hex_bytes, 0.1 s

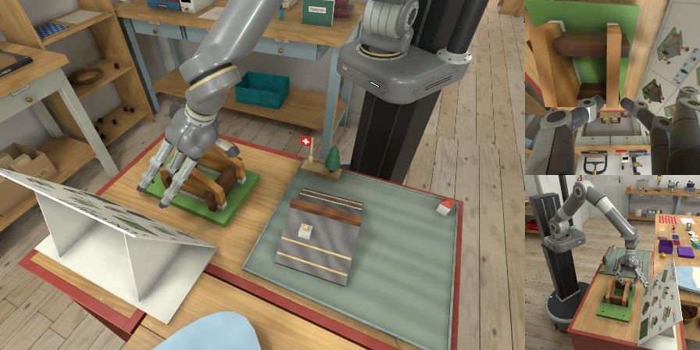R -210 489 526, -40 90 17, -47 -4 -88, 28, tips 0 -27 175, 30 114 166, 0 24 177, -30 113 167. Camera 633, -4 71 70, 100 5 0

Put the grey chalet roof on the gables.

8357F37477F67D37F2CE78008008008008157F48008008008008137F3
